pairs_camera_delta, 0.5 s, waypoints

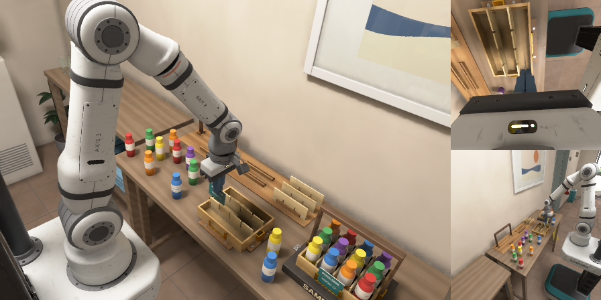R -22 114 947, -9 78 62, -72 38 -58, 1. Base. Camera 793, 6 -81 -58

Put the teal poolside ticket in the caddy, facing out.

position x=+3 y=+70 z=+0 rotation rx=-0.4 ry=+0.0 rz=+0.0 grip=-1
